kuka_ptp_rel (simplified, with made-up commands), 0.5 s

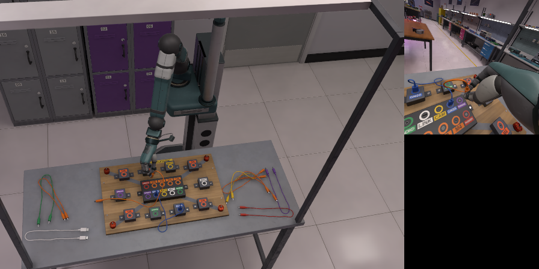R joints -64 30 126 -26 32, 270 506 167, -16 40 -90, 77 62 13, 0, tips 14 38 125, 15 60 126, 6 45 65. Torso joints 744. Base. Camera 459 1627 1846, -22 -60 -77, -97 22 10

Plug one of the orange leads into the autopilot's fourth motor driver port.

PTP_REL {A1 0.29, A2 11.95, A3 1.93, A4 -17.07, A5 10.11}
